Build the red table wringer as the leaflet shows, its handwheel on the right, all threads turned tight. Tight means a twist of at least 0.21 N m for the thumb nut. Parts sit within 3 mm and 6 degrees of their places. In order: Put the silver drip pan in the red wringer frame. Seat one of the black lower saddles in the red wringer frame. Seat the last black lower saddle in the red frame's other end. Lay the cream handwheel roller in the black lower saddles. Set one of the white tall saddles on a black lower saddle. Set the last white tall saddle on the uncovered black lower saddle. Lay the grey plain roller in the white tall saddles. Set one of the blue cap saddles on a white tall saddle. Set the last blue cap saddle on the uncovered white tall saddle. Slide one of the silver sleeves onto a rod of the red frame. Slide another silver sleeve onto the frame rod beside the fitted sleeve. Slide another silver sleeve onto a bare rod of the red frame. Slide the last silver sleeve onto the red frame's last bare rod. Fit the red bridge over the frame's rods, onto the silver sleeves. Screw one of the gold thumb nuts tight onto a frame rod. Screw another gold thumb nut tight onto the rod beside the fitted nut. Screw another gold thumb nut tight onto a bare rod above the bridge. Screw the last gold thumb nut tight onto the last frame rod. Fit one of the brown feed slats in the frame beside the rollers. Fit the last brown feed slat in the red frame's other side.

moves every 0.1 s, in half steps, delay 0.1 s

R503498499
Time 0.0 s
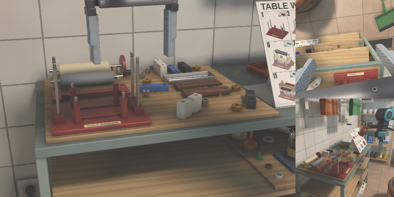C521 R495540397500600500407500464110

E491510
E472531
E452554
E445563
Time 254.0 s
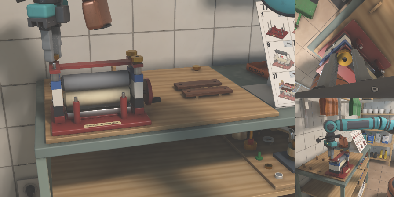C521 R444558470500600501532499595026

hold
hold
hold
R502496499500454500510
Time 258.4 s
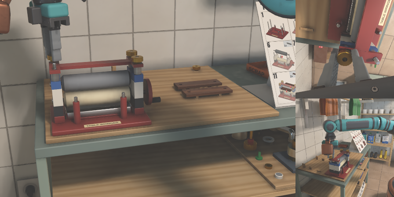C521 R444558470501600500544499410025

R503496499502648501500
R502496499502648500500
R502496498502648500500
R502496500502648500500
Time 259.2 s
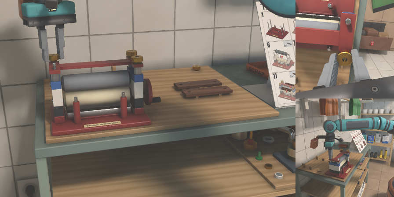C521 R444559470500600499407500463025

R503498499500648500500
R502498500500648500500
R502498500500648498500
R502498500500648498500
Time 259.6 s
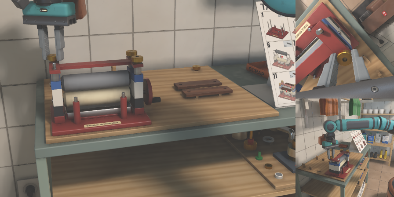C521 R444559470499600500410500544025

R502498499500648500500
R502498499500648500500
R503498500500648500500
R503498499498648499500
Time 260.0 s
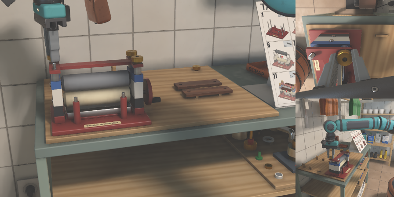C521 R443559470500600500471499596025

R502498499498640499500
R502498498500602500500
hold
hold
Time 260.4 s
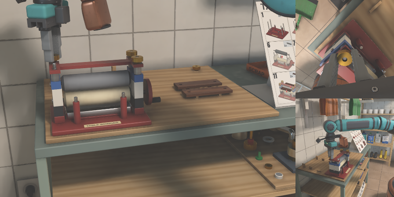C521 R443559470500600501533499594025

R504496499
hold
hold
R504496499500454500511
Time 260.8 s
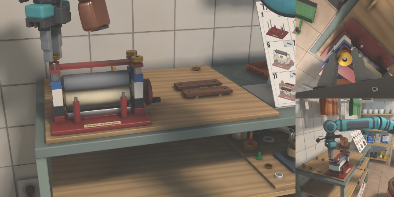C521 R443559470500600501536500593025

R504496499500408500500
R502496499500372500500
R502498500500358500500
R502498498500354500500
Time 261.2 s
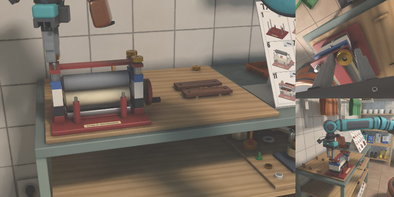C521 R444559470500600500478500598036

R502498498500352500500
R503496497500352500500
R503496500500352500500
R501496499501354501500
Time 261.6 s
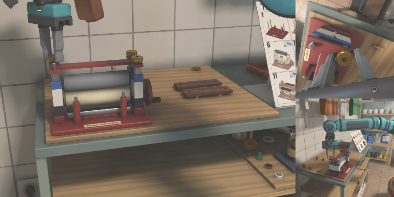C521 R444559470500600499413501550036

R502496499501354502500
R504496499501352502500
R504496498500352500500
R504496498500352500500
